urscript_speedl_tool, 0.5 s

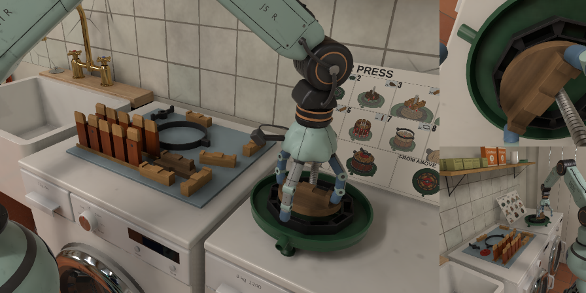R 159 402 581, -1 100 1, 55 -1 84, 114, tips 0 -72 147, 54 29 148, -54 29 148. Base. Camera 523, 1 46 89, 100 -1 0

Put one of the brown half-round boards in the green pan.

speedl(in_tool([0.002, 0.014, 0.017, -0.03, -0.01, 0.00]), a=5)
rq_move(77)
set_thumb([0.000, 0.000, 0.000])
set_index([0.000, 0.000, 0.000])
set_middle([0.000, 0.000, 0.000])
set_base([0.000, 0.000, 0.000])
